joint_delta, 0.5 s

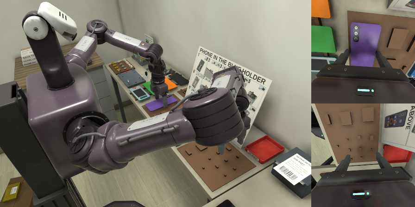R joints 123 38 -129 96 -70 23 53, 519 -234 88, 0 0 -100, 100 0 0, 79. L joints 115 46 -127 103 -68 12 -36, 482 251 23, 0 0 -100, 0 -100 0, 83. Torso joints 676. Base. Camera 75 -651 723, 31 75 -58, 88 -45 -11

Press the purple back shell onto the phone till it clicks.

L510502505505489507502484 B500500500
